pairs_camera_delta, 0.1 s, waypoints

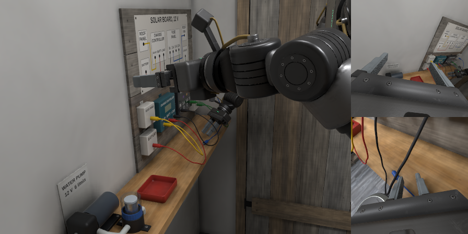R 146 71 1415, -63 77 -11, -46 -25 85, 32. L -23 -79 584, -68 -4 73, 72 -25 65, 110. Base. Camera 553, -6 -95 -31

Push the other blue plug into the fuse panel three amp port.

R: position x=-1 y=+14 z=-34 rotation rx=-0.2 ry=-3.0 rz=-1.0 | L: position x=+0 y=+1 z=+0 | base forward=+0 left=+0 turn_left=+0.0
